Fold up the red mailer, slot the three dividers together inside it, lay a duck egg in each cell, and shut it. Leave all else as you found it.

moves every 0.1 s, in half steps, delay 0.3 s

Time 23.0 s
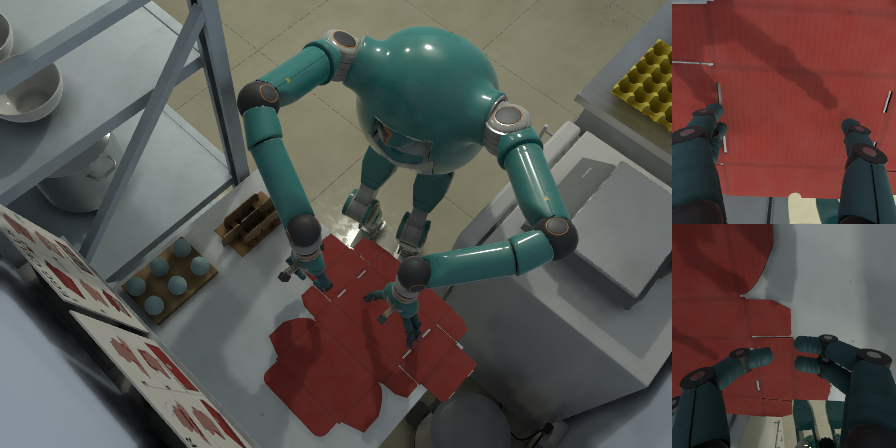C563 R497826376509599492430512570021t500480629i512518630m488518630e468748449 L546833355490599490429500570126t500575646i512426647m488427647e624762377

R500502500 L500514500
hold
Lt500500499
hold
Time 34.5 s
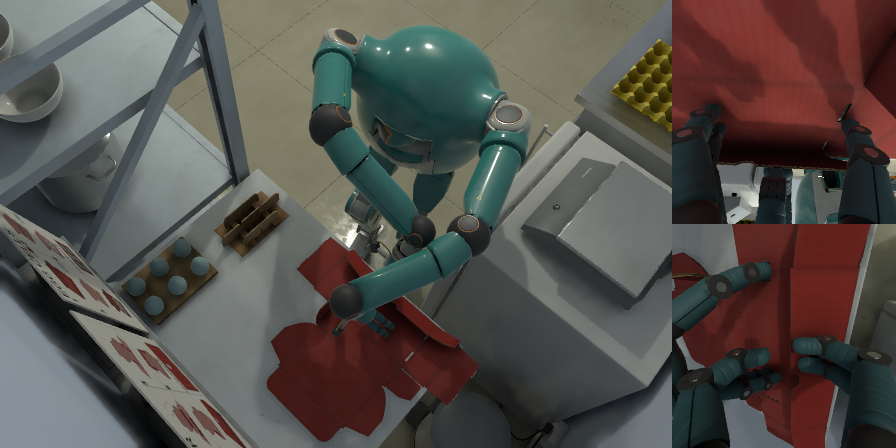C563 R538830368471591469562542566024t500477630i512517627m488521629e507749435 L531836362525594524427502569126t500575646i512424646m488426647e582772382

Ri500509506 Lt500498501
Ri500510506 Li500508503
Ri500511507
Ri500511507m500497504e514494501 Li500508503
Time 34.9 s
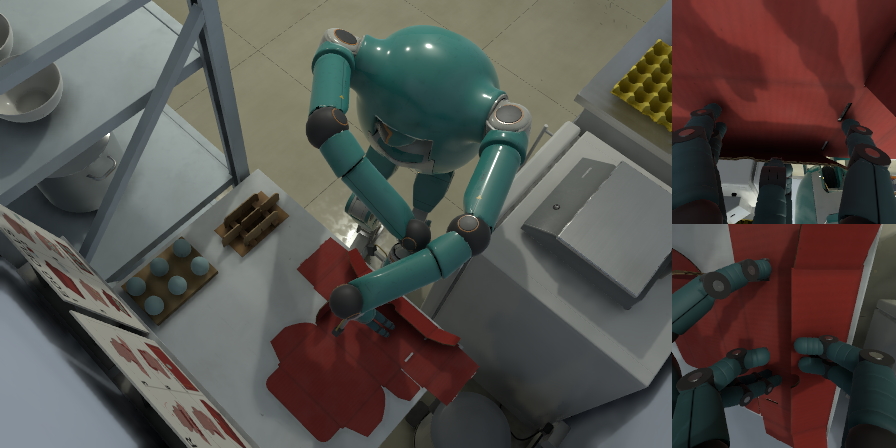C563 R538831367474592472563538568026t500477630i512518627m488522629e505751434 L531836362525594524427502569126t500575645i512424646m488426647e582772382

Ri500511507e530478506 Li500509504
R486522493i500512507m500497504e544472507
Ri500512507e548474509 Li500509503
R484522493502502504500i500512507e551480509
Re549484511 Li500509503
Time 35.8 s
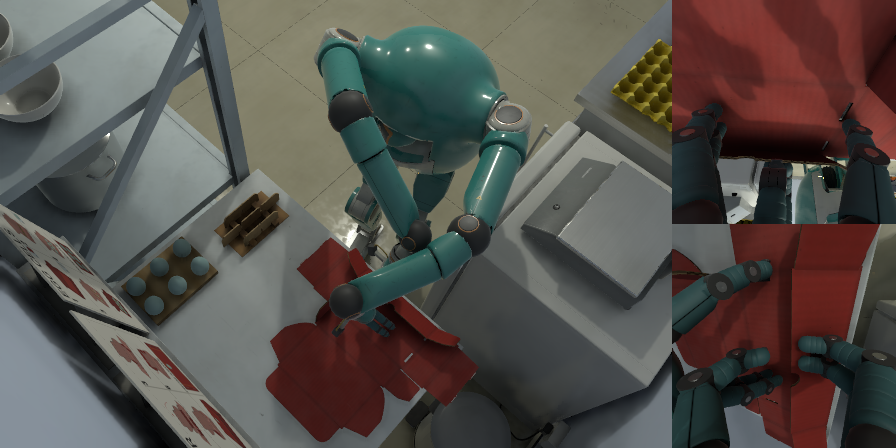C563 R538830367474593472563538568028t500477630i512522630m488522631e518741438 L532836362525594524427502569126t500575645i512425646m488426647e582772382

R490508501i500521505m500508503
R497498510502502500500t500493500i500521504m500509502e496490506
R509488521506500496500t500495501i500520503m500507502e480488503
R522476534507500492500t500496501m500507501e466480504 Li500510504
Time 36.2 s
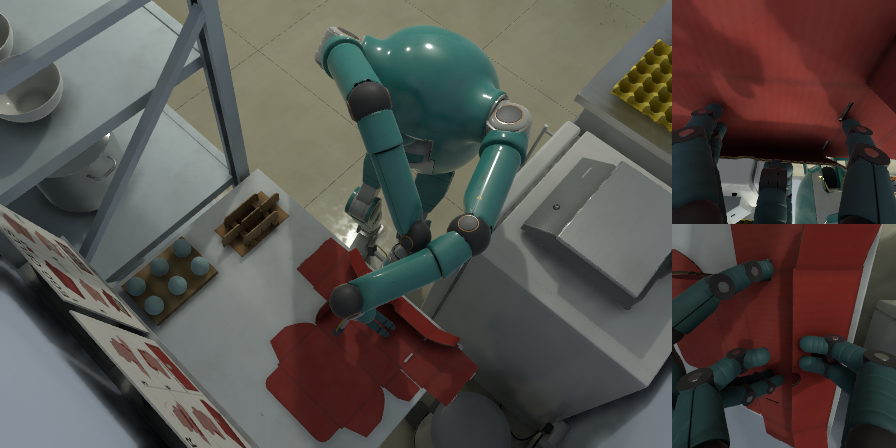C563 R538830367474592472563538568031t500476630i512524631m488524631e527737441 L532836362525594524427502569126t500576645i512425646m488426647e582772382

R537464543503498486500t500499499i500494497e453466513 Lt500496501
R544464559499498480500i500487497m500502499e439460520
R537470579499498478500t500501499i500487497m500498498e424460525
R522478594499498478500m500497498e410466526
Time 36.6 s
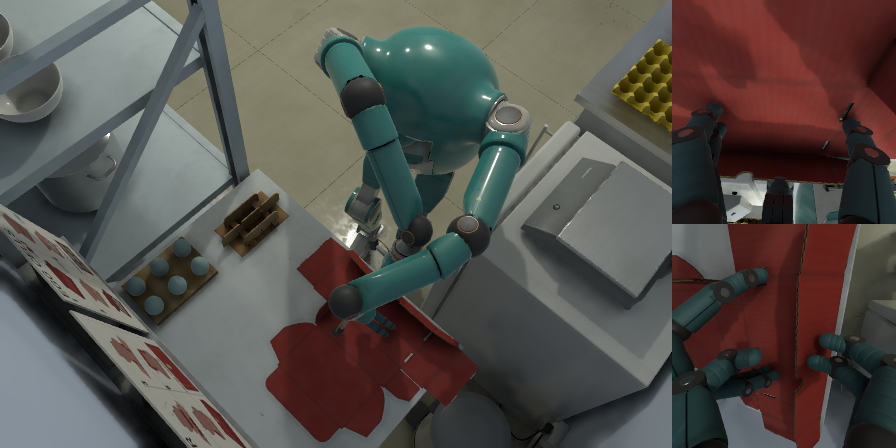C563 R541826371477594475564534568053t500468630i512544634m488532633e523734442 L532836361526593524427503568126t500576645i512426646m488426647e582772382

R507490601500496476500m500497499e398476527
R497504602502496474500e392496523 Lt500496502
R491518602502496476500e395514519 Li500511504
R488536591502496476500e413520516
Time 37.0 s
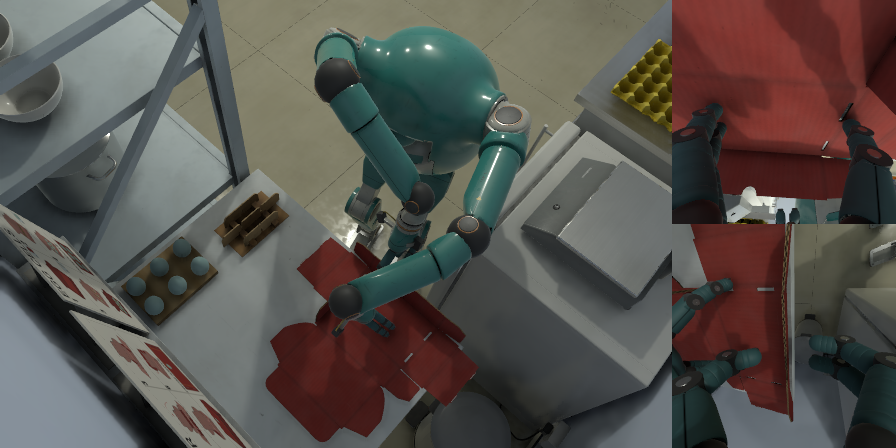C563 R549819387492596473568525569046t500469629i512532631m488532631e507725448 L532836362526594524427503568126t500575645i512425646m488426647e582772382

R483560573502498476500e435526508
R482570553503498480500e452530499
R486558533503498484500e468532494
R491536517501498490500
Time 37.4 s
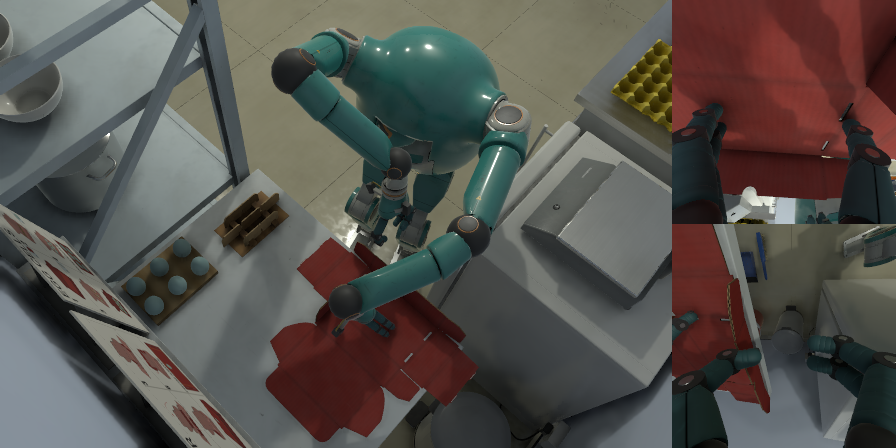C563 R548822408510596472569514571045t500469629i512531631m488531631e486726452 L532836361526594524427503568126t500575645i512426647m488426647e582772382

R496516506
hold
hold
Li500512503
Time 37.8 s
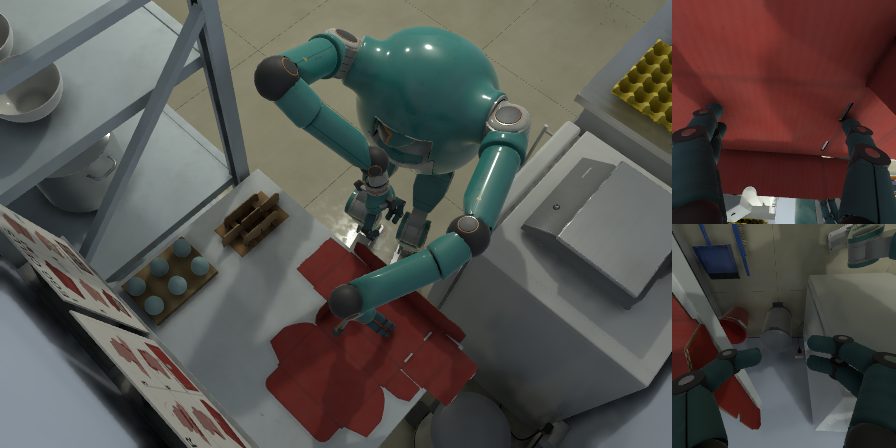C563 R545833416521594472570505572045t500469629i512531631m488531631e478732452 L532836361526594524427503568126t500575645i512426647m488426647e582772382

R495506492 Lt500495502
R485518477500502500500
R476522466
R474514468
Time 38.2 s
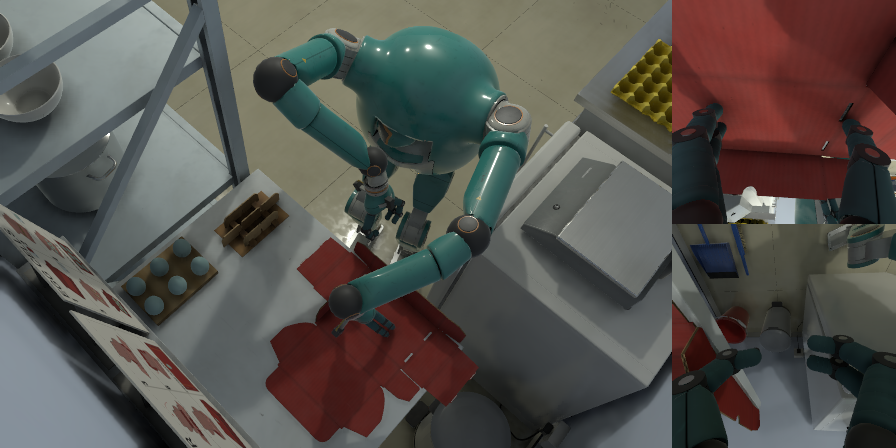C563 R545834416521594472569505572045t500469629i512531631m488531631e478732452 L532836361526594524427503568126t500576645i512426646m488426647e582772382

R476506470 Li500512504
R476502470e490504503
R476502470
R476502468
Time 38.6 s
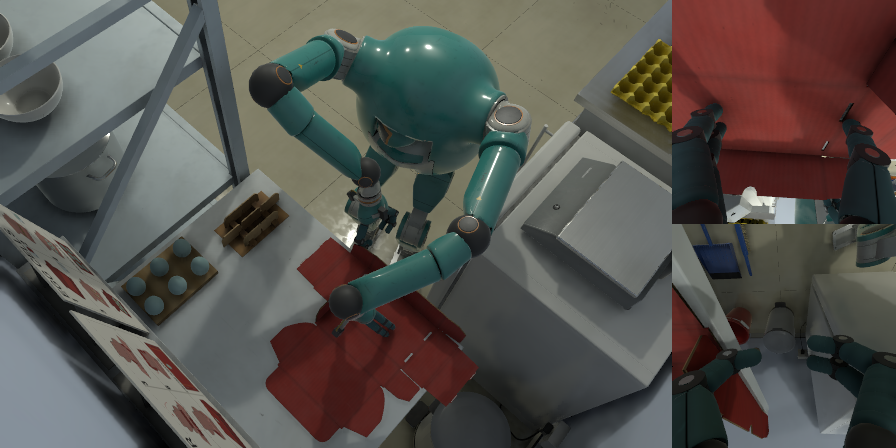C563 R540837410521594472570505571045t500469629i512531631m488531631e475736451 L532836361526594524427503568126t500576645i512426646m488426647e582772382

R478502464 Li500512505
R483498459
R487496457502500502500 Lt500494503
R491492453504500504500
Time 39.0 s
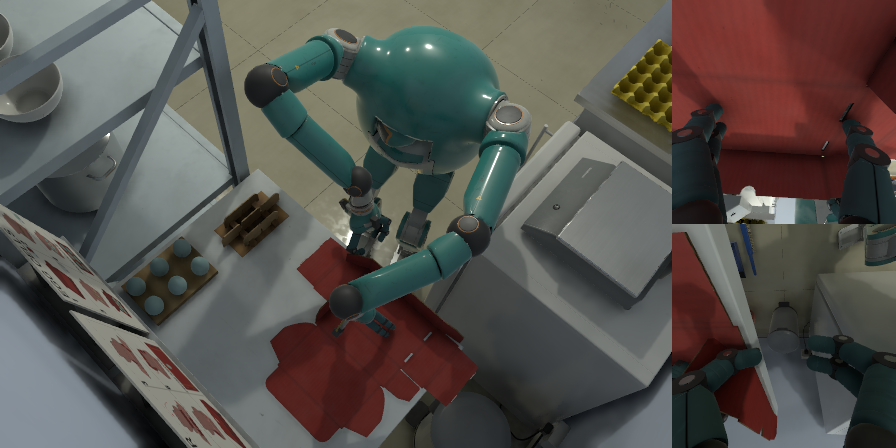C563 R535838404521594472570505571044t500469629i512531631m488531631e473737452 L532836361526594524427503568126t500576645i512426646m488426647e582772382

R497492452506500506500t500499501
R505492452506500506500 Lt500495502
R513492457506500506500 Li500513504
R516494465504500506500
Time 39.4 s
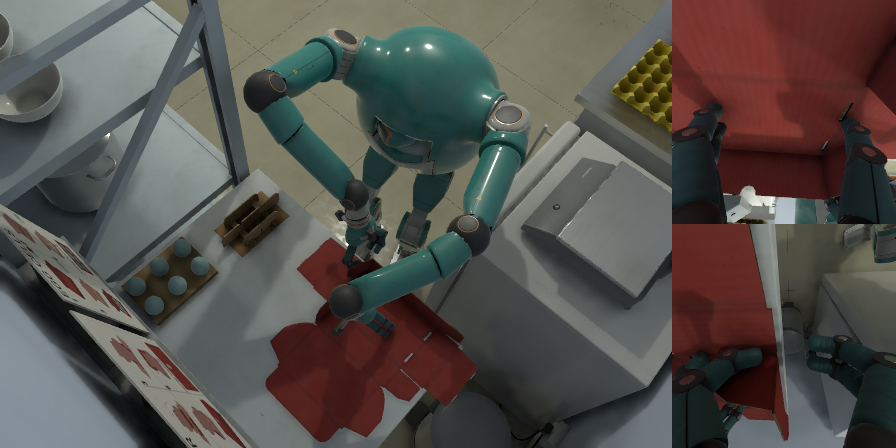C563 R532836395519595474570505571044t500469629i512531631m488531631e472740450 L532836361526594524427503568126t500575646i512426647m488426647e582772382

R514498477502500504500 Lt500495501
R507500488
hold
hold
